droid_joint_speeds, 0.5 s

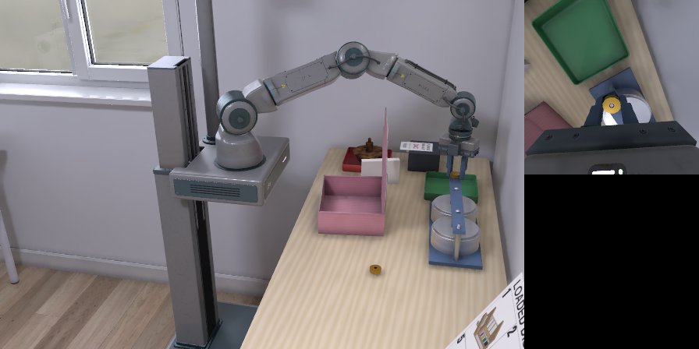R joints -27 65 -31 59 31 64 110, 718 145 129, 0 -1 -100, 92 -39 0, 29. Torso joints 597. Base. Camera 633 -1629 958, -27 86 -43, 96 27 -5

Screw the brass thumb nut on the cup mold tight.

[-0.03, 0.02, -0.07, 0.00, 0.07, 0.02, 0.43, 0.84, 0.000, 0.000, 0.000, 0.000]
